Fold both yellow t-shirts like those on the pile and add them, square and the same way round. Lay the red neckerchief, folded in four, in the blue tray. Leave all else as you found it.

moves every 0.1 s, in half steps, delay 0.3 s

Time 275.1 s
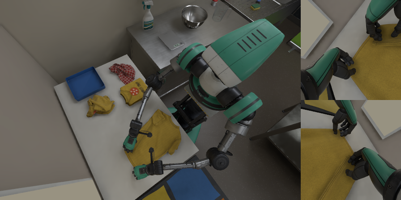C564 R486774291502600501462501408023t515528624i521566625m504566625r488566621l473568609e519723394 L497772255500600500598500520015t515468624i521439625m504438625r488442622l472440609e605717268

R490502504500510500500m500499500
R488502506500512500500
R488502506500512500500
R488502506500512500500
R488502504500512500500
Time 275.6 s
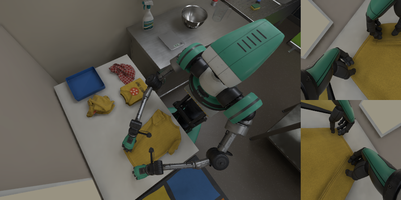C564 R484774291502600501457502410024t516528624i521566626m504566626r488566621l473568609e519723394 L497772255500600500598500520014t515468624i521440625m504438625r488443622l472441609e605717268

R486502506500512500500i499500500
R486502506500512500500t499500501
R484502507502512500500
R484502507502512500500t499501500i500500499
R484502509500512500500
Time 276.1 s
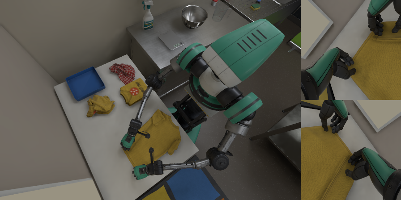C564 R481774293502600501447501415024t515527625i520566626m504566626r488566621l473568609e519724395 L497772255500600500598500520014t515468624i521440625m504438625r488443622l472441609e605717268

R484502509500512500500i501500500m500501500
R484502507500512500500
R486502504500510500500
R490502504500508500500m499501500
R492502504
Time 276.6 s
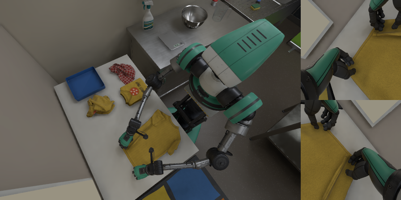C564 R477774295502600501438502422022t515528625i521566625m504566625r488566621l473568609e519724395 L497772255500600500598500520014t515468624i521440625m504438625r488443622l472441609e605717268

Rt499499500
hold
hold
R500484500t499494500i499506501m501506500r500506500l500506500 L504490498t500501500i500498500r500499500l500499501
R500462502500496502500t499488499i499512500m501512499r500510500l500510500 L506470498500502498500t500505501i501493501m500495501r499493500l500493501
R502442506500492502500t500490499i500510500m501510499r500508500 L510446500500506498500t500509500i500490500m500491500r500488500l500491501
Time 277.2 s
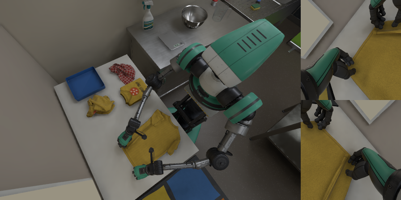C564 R476774296502600501435502424023t515528625i521566625m503566625r488566621l473568609e519724395 L497772255500600500598500520014t515468624i521440625m504438625r488443622l472441609e605717268

R508436512500488500500t501496500i500504500m500503500 L516436503500508498500t500510500i500490500m500490500r500491500l500487500
R517442519500480500500 L522442509500514500500m500494500r500490500l500489499
R521458527500472500500i500499500 L530456511500518500500t500503500
R529468535502468498500 L539466515502522500500
R535472541502468498500 L547468518502522498500
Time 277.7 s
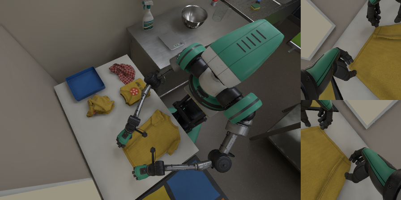C564 R476762298501600501440501420044t514517624i521576626m504576625r488575621l473578609e515721400 L499761256501600500599499515035t515478624i521429625m504428625r488432622l472429610e608714264

R544474549500468498500e490496560 L557470524502522498500
R550476554500468498500 L563472528500522500500
R554480558500468498500 L567478530500522500500
R554482558500468498500 L567482530502522500500
R556488556502468498500 L565486530502522498500
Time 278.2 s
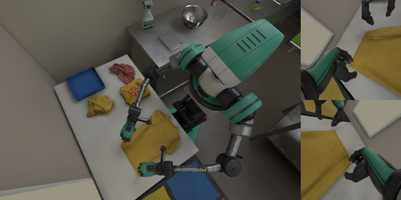C564 R485754309501600501465501406043t515518624i521576625m504575625r488576621l473578609e513721414 L511752261501600500600499496037t515479624i521427625m504427626r487426622l472424609e621712259

R556492552502470498500 L561490530502522498500
R554494546502470498500 L557494530502522498500e548480490
R549498542500468498500 L553496528502522498500
R549500538500468498500 L551498528502522500500
R549502536502468498500 L547500528502522500500
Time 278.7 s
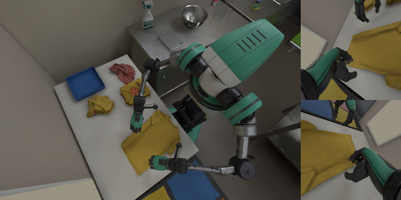C564 R499750323500600500492500400043t515518624i521576625m504575625r488576621l473578609e514720429 L528749269500600499597499476037t515479624i521427625m504427626r487426622l472424609e636708256

R547502536502468498500 L545500529502520500500
R547502534500468498500 L545500529502520498500
R547502534500468498500 L545500529500522498500
R549502534502470498500 L543502531500522500500
R549504532502470498500 L541502533502520500500
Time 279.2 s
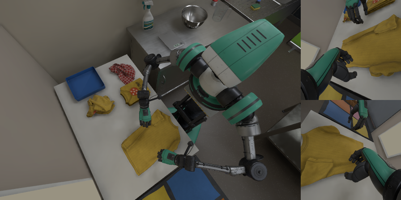C564 R510750332500600501518500402043t515518624i521576625m504575625r488576621l473578609e515719437 L540748276500600500591500460037t515479624i521427625m504427626r487426622l472424609e644705256

R549506532500470498500 L539502531502520498500
R545506529500472498500 L535502527500520498500
R539506523502476498500 L531504525500518500500
R529506517502480500500 L523502519502512500500
R518506511500486500500 L516502513502508500500
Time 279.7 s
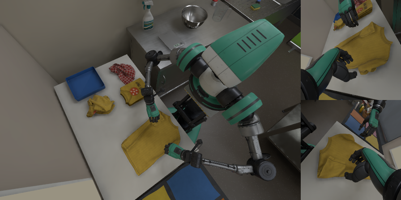C564 R524750342501600500547499412043t515518624i521576625m504575625r488576621l473578609e517717445 L552749284501600500581499441037t515479624i521427625m504427626r487426622l472424609e653700256

R510502506 L508502508
R504500502
hold
hold
hold
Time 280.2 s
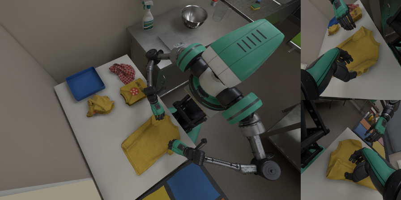C564 R529751346501600500558500419043t515518624i521576625m504575625r488576621l473578609e518717446 L556750288500600500576500435037t515479624i521427625m504427626r487426622l472424609e655699256

R506506498t500502500i500498500m500499500r500499500l500499500
R512514494t500505499
R518522491t500501500i500499500
R520528489
R520532489500498500500
R518532489
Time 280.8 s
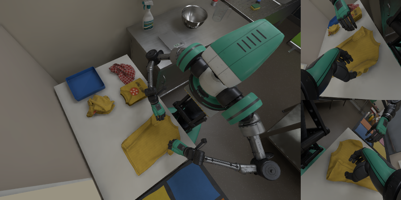C564 R531754345501600501558500418038t515521624i521574625m504575625r488575621l473577609e518718445 L556750288500600500576500435037t515479624i521427625m504427626r487426622l472424609e655699256

R514534494
R512534494
R508536496
R506534498
R504532500
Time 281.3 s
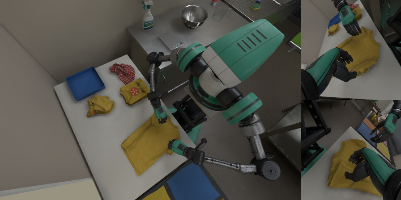C564 R536763342501600501559500419040t515519624i521574625m504574625r488575621l473577609e521722443 L556750288500600500576500435037t515479624i521427625m504427626r487426622l472424609e655699256

R502530500
R500522500
R500514500
R500508500
hold
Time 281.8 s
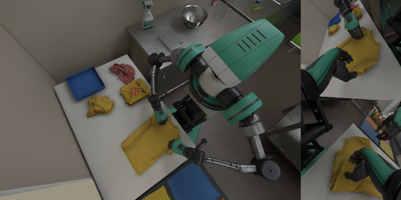C564 R537771342501600501559500419040t515519624i521574625m504574625r488575621l473577609e522724443 L556750288500600500576500435037t515479624i521427625m504427626r487426622l472424609e655699256

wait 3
R500500500t500505500i500495500m500496500r500495500l500495500
R500502502
R498502504t500505500i500495500m500496500r500495500l500495500
R496502506t500504500i500495500m500496500r500495500l500495500
R496500506t500504500i500495500m500496500r500495500l500495500
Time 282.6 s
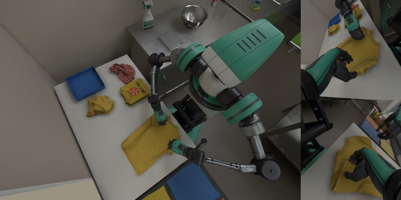C564 R537773342501600501559500419038t515520624i521573625m504573625r488573621l473576609e523725443 L556750288500600500576500435037t515479624i521427625m504427626r487426622l472424609e655699256

R496500506t500505500i500495500m500496500r500495500l500495500
R496500504t500505500i500494500m500496500r500495500l500495500
R496500504t500505500i500494500m500496500r500495500l500495500
R496500506t500505500i500494500m500496500r500495500l500495500
R496498506t500505500i500494500m500496501r500495500l500495500
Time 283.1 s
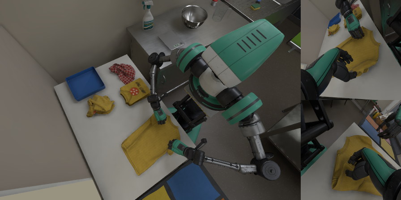C564 R536773343501600501559500419023t515528625i521564626m504567625r488565621l473567609e523724445 L556750288500600500576500435037t515479624i521427625m504427626r487426622l472424609e655699256

R496498506t500505500i500494500m500496501r500495500l500495500
R496500506t500505500i500494500m500495500r500495500l500495500
R498500506t500505500i500493499m500494499r500495500l500495500
R498500506t500506499i500493498m500494499r500495500l500495500
R496500506t500507499m500495500r500495500l500495500
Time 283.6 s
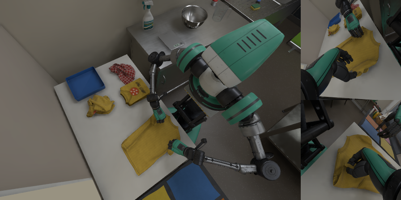C564 R535773345501600501559500419006t515536625i521554626m504560626r488556622l473558609e523723446 L556750288500600500576500435037t515479624i521427625m504427626r487426622l472424609e655699256

R496500504t500505499i500496499m500495500r500495500l500495500
Rt500504499i500497499m500494500
R498500502m500493499
Rt501512497i499493498m500497498
R500500500t502525491i498487495m501495496
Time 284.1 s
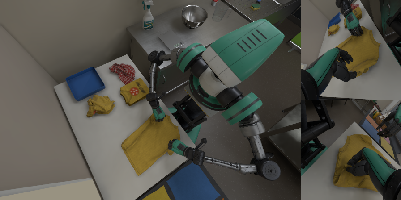C564 R534773346501600501559500419001t515537626i521552626m504553626r488549622l472551609e523722447 L556750288500600500576500435037t515479624i521427625m504427626r487426622l472424609e655699256

Rt504536484i498481492m501492495
Rt505537481i498479490m501490494
Rt505537482
hold
hold
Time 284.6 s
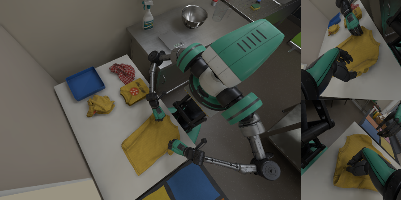C564 R534773346501600501559500419000t514538626i520552626m504552626r488547622l472549609e523722447 L556750288500600500576500435037t515479624i521427625m504427626r487426622l472424609e655699256

hold
R502494498500502498500 L494496492500502500500
R502488496 L487494480
R502482490500504500500 L479494469500502500500
R504480488500506500500 L475494461500502500500
R506478486500508500500 L471494459500504500500
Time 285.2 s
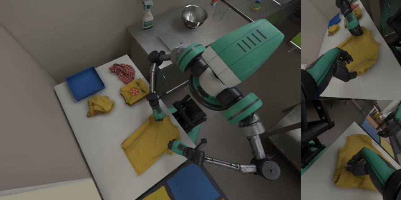C564 R534772346502600501558499418000t515539625i521552626m505552626r488547622l472549609e523722447 L555749287500600500575500434037t515479624i521427625m504427626r487426622l472424609e654700256

R505480484498508500500 L467494463
R505484484498508500500 L463496467498504500500
R505488484500508500500 L461496469
R507490482500508500500 L459498473500504500500
R507494480500508500500 L459500475
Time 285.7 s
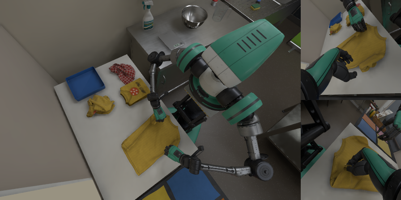C564 R535767342502600500553499415000t515539625i521552626m505552626r488547622l472549609e522723445 L548748278500600501574500432037t515479624i521427625m504427626r487426622l472424609e646704256

R509496478500510500500 L457502477500502502500
R509496478500512500500 L455502477498504502500e454506501
R509496478500510500500 L455504477
R509496478500510500500 L455504475498504500500
R509496476498510500500 L455506477
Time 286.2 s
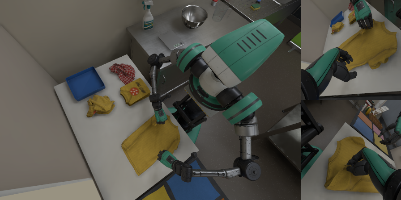C564 R537765337502600500546499411000t515539625i521552626m505552626r488547622l472549609e522726440 L537748271500600501572500430037t515479624i521427625m504427626r487426622l472424609e633708256

R509496476498510500500 L455504477500502500500
R509498476500510500500 L455504477500504502500
R509498476500512500500 L457506477
R509500478500510500500 L457508475498504500500
R507502480500510502500 L457508477498504500500
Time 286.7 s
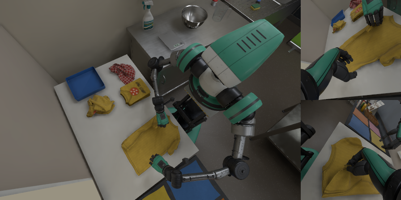C564 R540764331502600500537499407000t515539625i521552626m505552626r488547622l472549609e523729435 L525749264501600500569500428037t515479624i521427625m504427626r487426622l472424609e619709258

R507506480500510502500 L455510479500504500500
R507510480500510500500 L455512481500504500500
R509512480500508500500 L455514483500506502500
R507514482500508500500 L455514483
R505516484500508500500 L459514485498504500500
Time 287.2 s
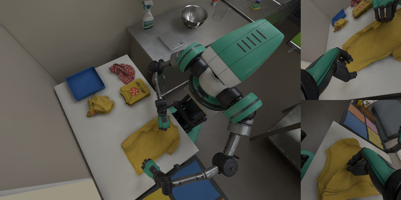C564 R542765325502600500528500404000t514539625i521552626m505552626r488547622l472549609e524732430 L513752258501600501566500425037t515479624i521427625m504427626r487426622l472424609e604707263

R506514486498506500500 L466514489498504500500
R506510488498504500500 L474512491
R504508492500504500500 L482508495
R502504496 L490502496
L496500498498502500500
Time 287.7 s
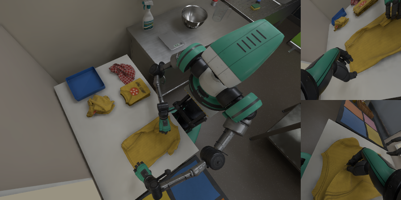C564 R544769320502600500522499402000t514539625i521552626m505552626r488547622l472549609e526735426 L503756255501600501563500422037t515479624i521427625m504427626r487426622l472424609e588702271

hold
hold
hold
R500504500t505535483i497479491m500490495
R500508498t503523489i499489495m500497497r499507501l498506501
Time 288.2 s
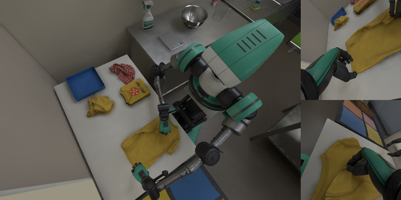C564 R544770319502600500521500402000t514539625i521552626m505552626r488547622l472549609e527735426 L501756254501600500562500422037t515479624i521427625m504427626r487426622l472424609e585699273

R502510498t501498498i499508500m500511500r499521502l497517501
R502508496t501481499i499519500m500521499r499528501l499523500
R502504494t501477500i499522499m500519500r501518499l502521499
R502500494i499516499m500512500r501509498l502511499
R500500494t500493500l502505499
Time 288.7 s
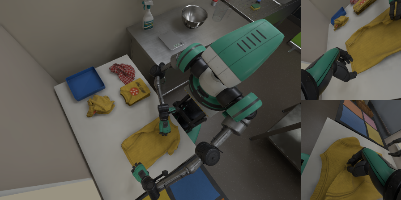C564 R544772319502600500521500402012t515535624i521560626m504563625r486567624l470565610e527736426 L501756254501600500562500422037t515479624i521427625m504427626r487426622l472424609e585700273

R500500494t500499500i500501500
R502498494
R502498494l500501500
R502500494
R502500494
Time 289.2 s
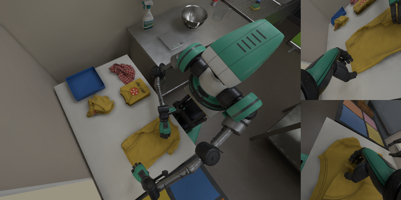C564 R544772317502600500521500402042t515518624i521575625m504575625r487576622l473577609e527736424 L501756254501600500562500422037t515479624i521427625m504427626r487426622l472424609e585700273

R502500494
R502500494
R502500494
R502498494
hold
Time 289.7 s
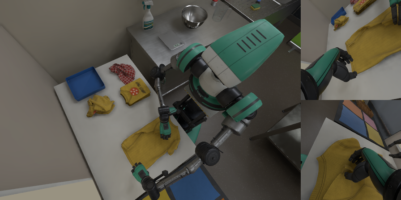C564 R545772316502600500521500402042t515518624i521575625m504575625r487576622l473578609e528736422 L501756254501600500562500422037t515479624i521427625m504427626r487426622l472424609e585700273

hold
R500500500
hold
R500498500
R502484498
R504468498500498500500
R506456494500496502500
R508448488500494502500
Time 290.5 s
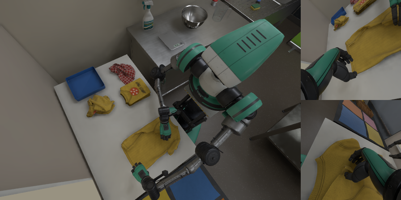C564 R545772315502600500521500402042t515518624i521575625m504575625r487576622l473578609e527736421 L501756254501600500562500422037t515479624i521427625m504427626r487426622l472424609e585700273

R511450478500492502500
R517456469500492500500
R523464459502492500500
R528470451500492500500
R530478445500492500500
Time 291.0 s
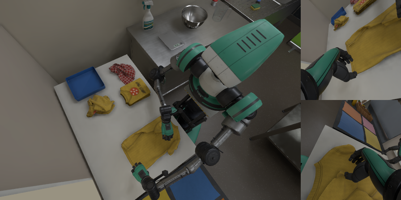C564 R547761312501600500525500403042t515518624i521575625m504575625r487576622l473578609e525735416 L501756254501600500562500422037t515479624i521427625m504427626r487426622l472424609e585700273

R530486445500490500500
R530496447500490500500
R530506449498490500500
R526510453498492500500
R523514461498492500500
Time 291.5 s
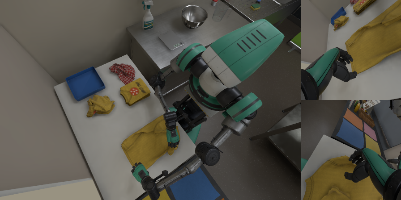C564 R555754298501600501534501406042t515518624i521575625m504575625r487576622l473578609e526732396 L501756254501600500562500422037t515479624i521427625m504427626r487426622l472424609e585700273

R517514471498494500500
R511510480500496500500
R506504490
R504500496
hold
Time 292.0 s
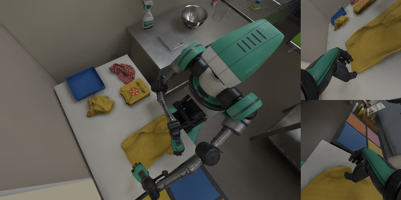C564 R561757288501600501540500408042t515518624i521575625m504575625r487576622l473578609e530731387 L501756254501600500562500422037t515479624i521427625m504427626r487426622l472424609e585700273

hold
R500506500t500499500i500501500m500501500r500501500l500501500 L500506500500500502500t500499500i500501500m500501500r500501500l500501500
R500514498500498500500 L500512500498498506500
R502520496502498502500i500501500 L498520498496498508500
R502524496504496502500 L498526496496498508500
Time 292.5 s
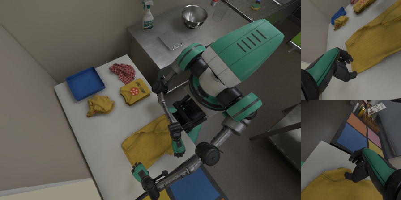C564 R562758287501600501540500409042t515518624i521575625m504575625r487576622l473578609e530731387 L501757254500600500562500422037t515479624i521427625m504427626r487427622l472424609e585700273

R502526494 L496530496496498508500
R502528494502498502500 L496530498494498510500
R502528494502496502500 L496530498494498510500
R502528496504496502500 L498528496494496510500
R502524496 L498526496496496510500
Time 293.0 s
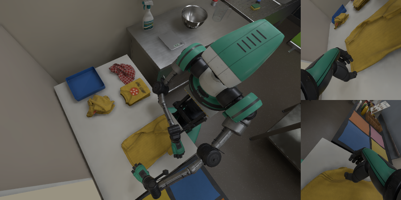C564 R562764285500600503543503410043t515518624i521576625m504576625r487577622l473579609e531732386 L500763253494600497564502423036t515479624i521428625m504428626r487427622l472425609e588704272

R502520496502498502500 L498524498496498508500
R502516498502498500500 L498516498498500506500
R500510498502498500500 L498512500498500504500
hold
hold
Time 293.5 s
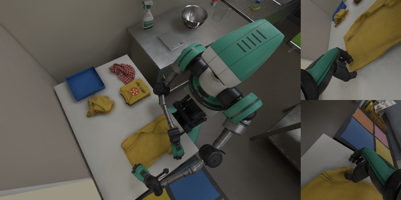C564 R563771284499600506545506411043t515518624i521576625m504576625r487577622l473579609e533732384 L499770252485599492565504424036t515479624i521428625m504428626r487427622l472425609e593710272

R502500500
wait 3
L500500500
R500502500 L500502500
R500504502 L500504500
R500504502 L498504500
R500504500 L498504500
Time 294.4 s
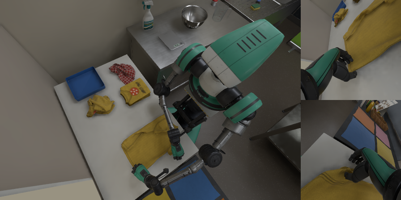C564 R563771284499600506546506411044t515518624i521576625m504576625r487577622l473579609e534732384 L499771252484598492565504424036t515479624i521428625m504428626r487427622l472425609e593711272

R500504500 L498504500
R500504500 L500504500
R500504502
R500504500 L500506500
hold
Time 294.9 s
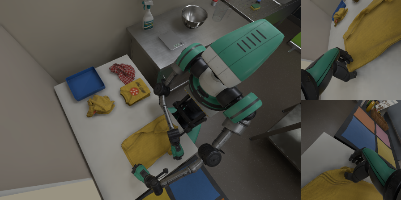C564 R563772284499600506546506411043t515518624i521576625m504576625r487577622l473579609e534732384 L498772252484598492565504424036t515479624i521428625m504428626r487427622l472425609e592710273

hold
Lt500499500
hold
Rt500500501
hold
R498502500
L502504498i501499501
R498504500
R500504500 Lt500499500
